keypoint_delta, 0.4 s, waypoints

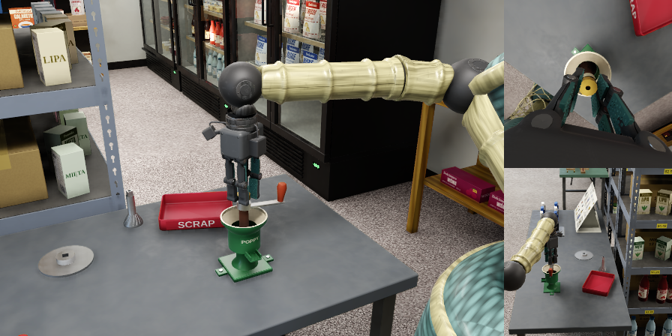R -24 474 945, 0 100 1, 58 -1 81, 25. Camera 664, 0 41 91, 100 1 0

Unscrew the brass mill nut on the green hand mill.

R499501499520500518482500483
